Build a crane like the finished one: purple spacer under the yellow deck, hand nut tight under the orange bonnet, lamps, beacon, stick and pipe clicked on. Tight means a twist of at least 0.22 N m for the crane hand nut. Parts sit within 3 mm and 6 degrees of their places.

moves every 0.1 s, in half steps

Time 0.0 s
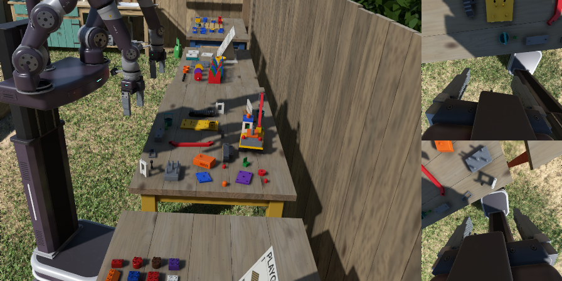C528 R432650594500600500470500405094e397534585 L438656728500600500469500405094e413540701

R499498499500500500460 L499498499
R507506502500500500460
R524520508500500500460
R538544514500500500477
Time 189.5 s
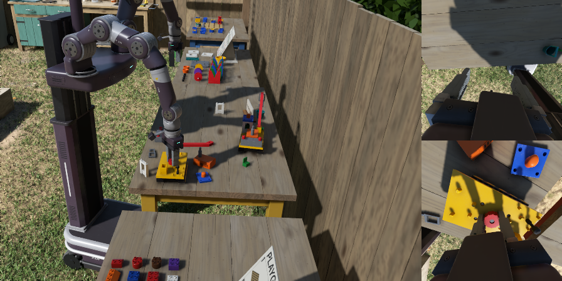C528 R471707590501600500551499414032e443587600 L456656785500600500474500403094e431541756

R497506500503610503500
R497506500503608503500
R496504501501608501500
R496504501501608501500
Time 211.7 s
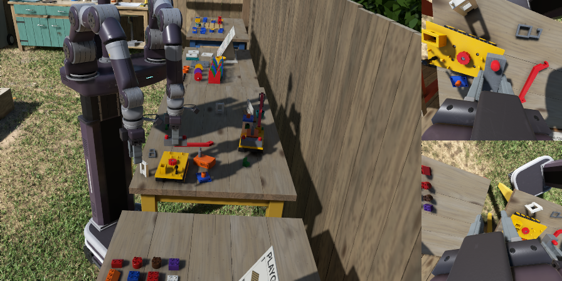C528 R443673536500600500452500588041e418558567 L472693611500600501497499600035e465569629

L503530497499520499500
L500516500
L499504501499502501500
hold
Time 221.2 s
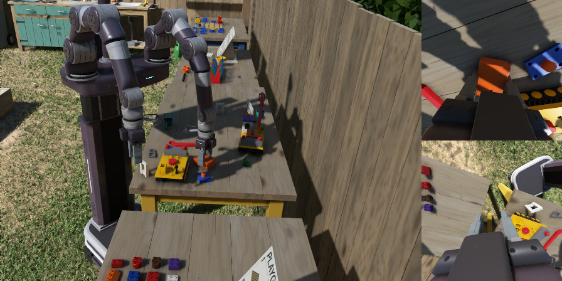C528 R443673536500600501452499588041e418558567 L504718613500600499454500411055e489595631

hold
hold
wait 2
L499478499500502500500
L499454496500506500500
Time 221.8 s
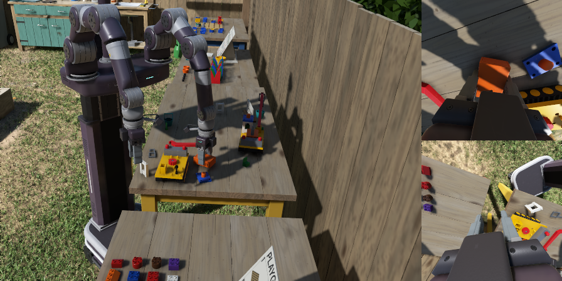C528 R443673536500600501452499588041e418558567 L504715612500600499452499412055e489593631

L495436483500520500500
L490428466500536500500
L479430446501550501500
L468438431501562501500
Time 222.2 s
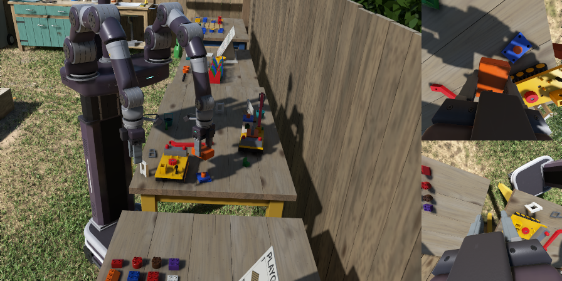C528 R443673536500600501452499588041e418558567 L501700603500600499428500431055e485581629

L453448429500568500500
L435458440500568500500
L418466459500570500500
L406474482500566500500
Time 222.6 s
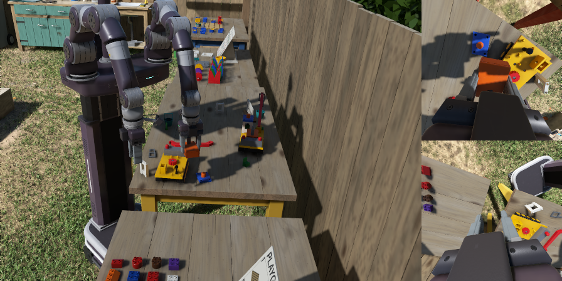C528 R443673536500600501452499588041e418558567 L486692592501600500403501476055e474574624

L405484504499558501500
L416496519500548503500
L444514520501530501500
L471524513501514501500
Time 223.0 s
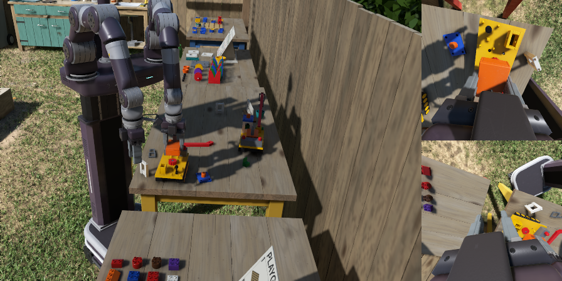C528 R443673536500600501452500588041e418558567 L471693594501600500400501506055e463571622

L490518507
L498506504
hold
hold
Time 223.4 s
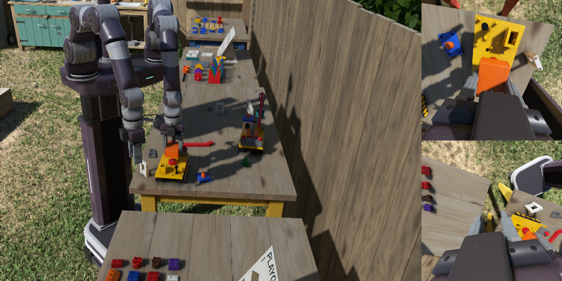C528 R443673536500600501452499588041e418558567 L470695595500600500400500507055e463573622

hold
hold
hold
L500514500
L500528500
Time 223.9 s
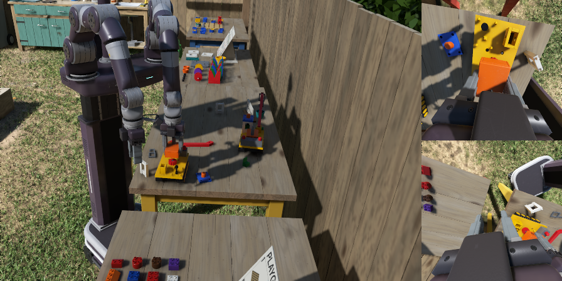C528 R443673536500600501452499588041e418558567 L470696594500600500400500507055e463574621

Re503502497 L500526503497502500500e501528501
L500518503
L500508503
L500502503500500500500
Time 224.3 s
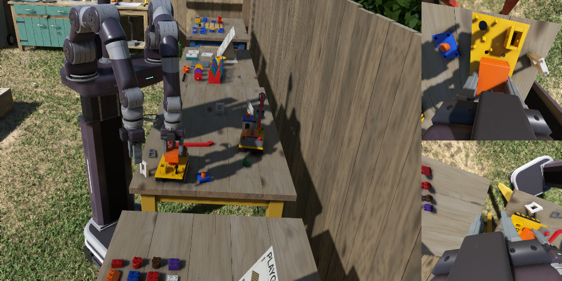C528 R443673536500600501452499588041e419557567 L470701594500600499400500508055e463579621

L499498501
hold
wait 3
L500504503
L500508503
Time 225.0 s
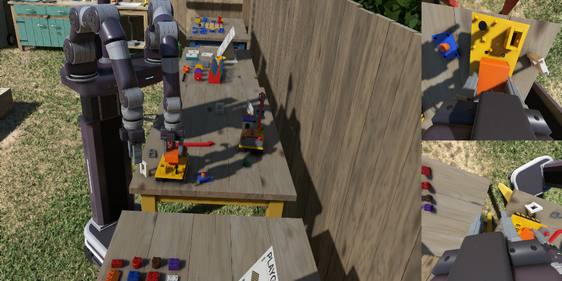C528 R443673536500600501452499588041e419557567 L470701594500600499400500508055e463579621

L501510501501498499500
L500512503
L500506503500500500500
hold
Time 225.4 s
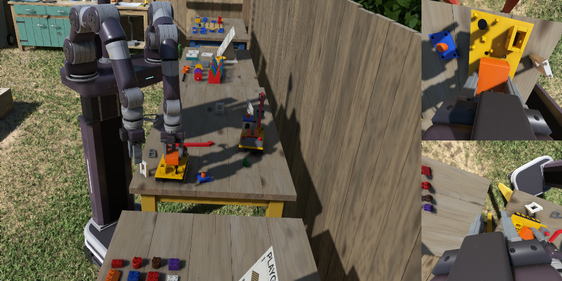C528 R443673536500600501452499588041e419557567 L470703595500600500400500507055e463582620

hold
hold
L499506501
L499510501
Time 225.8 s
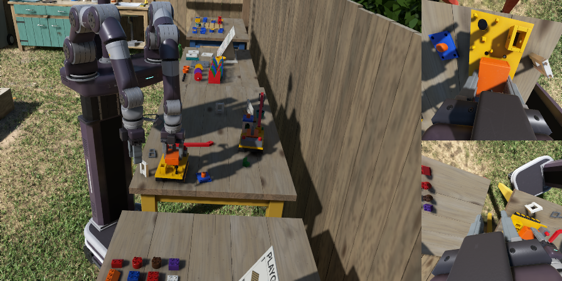C528 R443673536500600501452499588041e419557567 L470704595500600500400500507055e463582620

L499506501
L500500503500500500510
L500498503500500500508
hold
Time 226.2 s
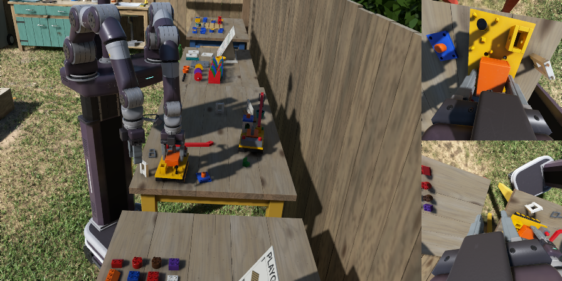C528 R443673536500600501452499588041e419557567 L470705594500600500400500507063e463583620

L500488503
L500478503
L499468501
L499464501
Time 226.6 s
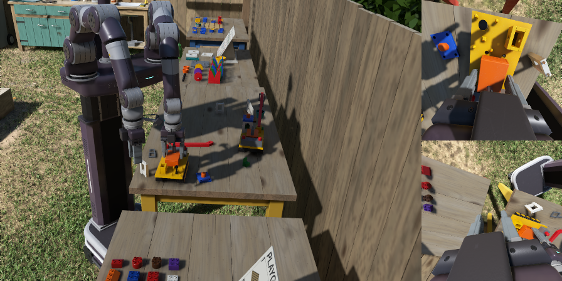C528 R443673536500600501452499588041e419557567 L470701595500600500400500507063e463579621

L500466503
L500472503
L500482503
L500494503
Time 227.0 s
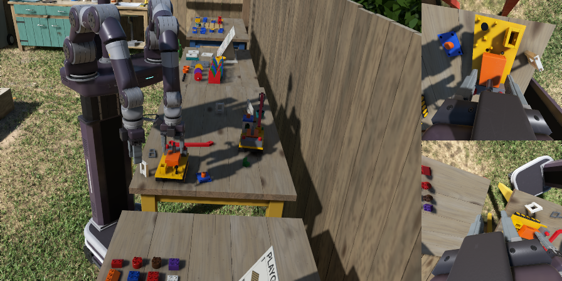C528 R443673536500600501452499588041e419558567 L470695595500600500400500507063e463574622

hold
hold
hold
L513482496500496500481
L530466491500492500500
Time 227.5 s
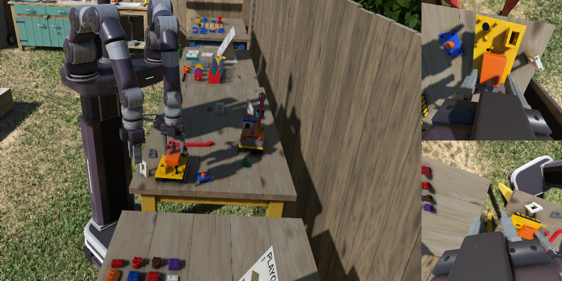C528 R443673536500600501452499588041e419557567 L472694594500600500400500506052e463573623

L554466487500486500500
L575474484500480500500
L591480486500476500500
L599486492500472500500
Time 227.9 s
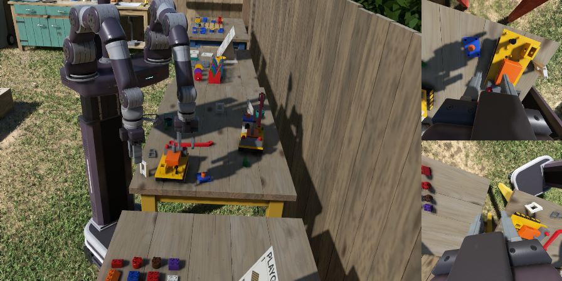C528 R443673536500600501452499588041e419558567 L487688591500600500400500492044e472571624

L602490500499470499500
L600494507500470497500
L599498514501468499500
L600502521500468500500
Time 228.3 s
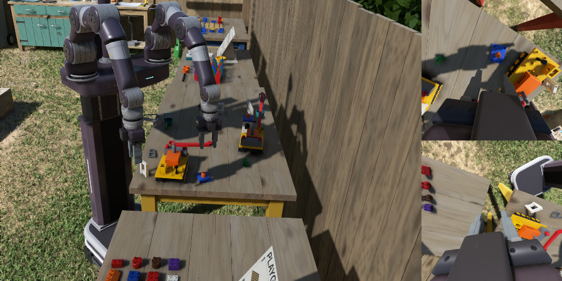C528 R443673536500600501452500588041e418557567 L509687591499600500405499469044e485575627

L598506528500468497500
L594508535500468497500
L591512544500468497500
L586516548500468497500
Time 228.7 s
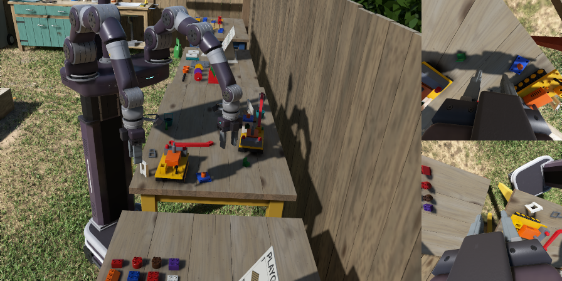C528 R443673536500600501452500588041e418557567 L531689599499600500415500447044e496581633

L583522553500470497500
L576530557500474500500
L561542553500478500500
L545550545500482497500
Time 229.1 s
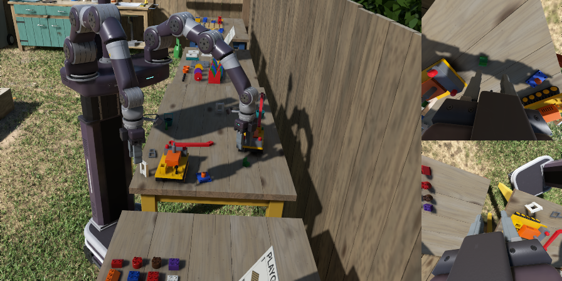C528 R443673536500600500452500588041e418557567 L547696610499600500428499431044e506591640

L525548529500488497500
L508540512
L500524503
hold
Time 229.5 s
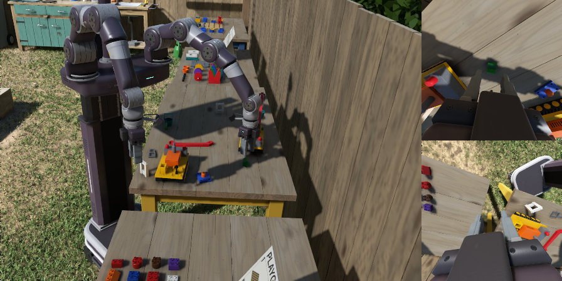C528 R443673536500600500452500588041e418557567 L551704614499600500432500427044e509599642

hold
hold
hold
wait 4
L496498501
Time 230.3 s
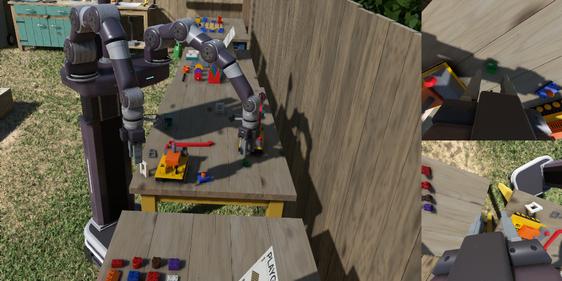C528 R443673536500600501452499588041e418557567 L551704614500600500431500427044e509599641

hold
L497496500
hold
hold
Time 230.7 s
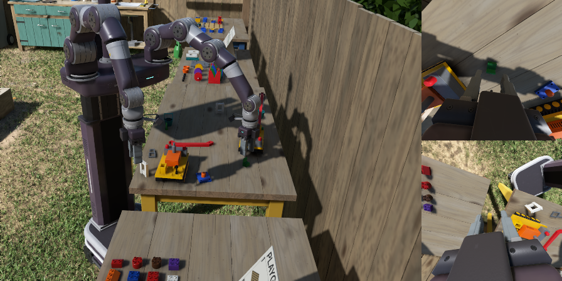C528 R443673536500600501452499588041e418557567 L551704613500600500431500427044e508599641

L499518501
L499538501
L499548501
L499550501
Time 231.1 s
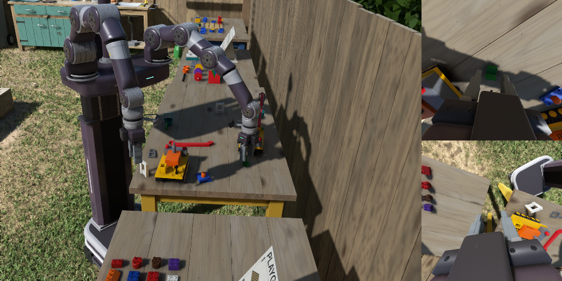C528 R443673536500600501452500588041e418557567 L551713613499600500431500427044e509606641

L499540501
L499528501
L499514501
hold
